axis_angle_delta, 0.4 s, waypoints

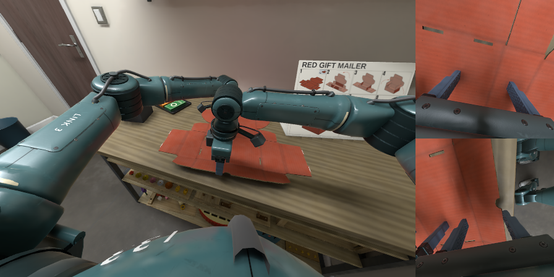R 392 35 52, 6 1 -100, -100 -1 -6, 70. L 559 52 15, 0 -1 -100, 100 -1 0, 95. Base. Head 12 42. Camera 108 17 399, 73 16 -67, 21 -98 0

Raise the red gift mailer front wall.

right position: -1.9 -6.6 -2.1; rotation: 0.03 -1.00 0.00 5.8; gripper: 7.0
left position: -0.2 0.1 -1.7; rotation: 0.69 0.72 -0.11 0.3; gripper: 9.6
head: 0.0 -0.1
